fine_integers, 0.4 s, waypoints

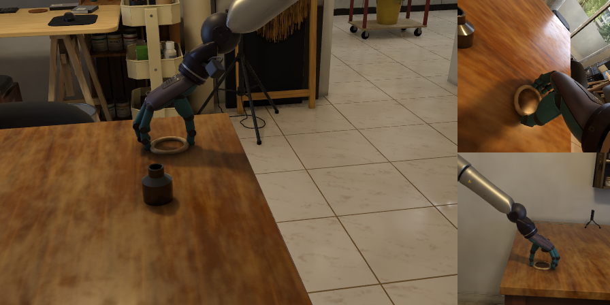R 690 278 814, 3 -1 -100, 68 73 1, 70, tips 15 1 124, 21 86 126, 4 86 125, -12 85 122, -27 83 109. Camera 31 962 1227, 54 -73 -42, -81 -59 -2
69048,27821,81411,11465,28968,57,7019,1507,88,12443,2100,8589,12552,397,8625,12549,-1237,8530,12195,-2729,8342,10920

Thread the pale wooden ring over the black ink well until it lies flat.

68861,27692,80680,11464,29012,-6,5243,1500,502,12541,2102,8268,12550,379,8419,12549,-1235,7943,12199,-2740,8195,10945
